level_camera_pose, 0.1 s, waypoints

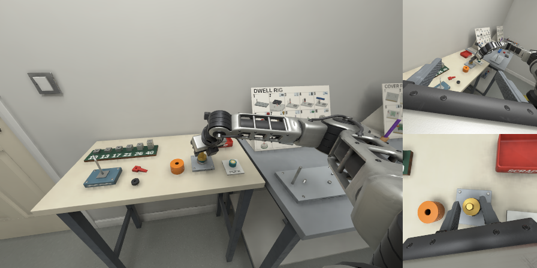R 3 338 430, -23 84 50, 91 0 41, 40. L -413 44 140, 74 19 65, 66 1 -75, 110. Base. Head -27 31. Camera 399, 0 51 86, 100 0 0
R501584357477584550591500541040 L397511285574519565566501425110 B500500500 E500500

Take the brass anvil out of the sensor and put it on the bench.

R501584357478584550591500541000 B501500500
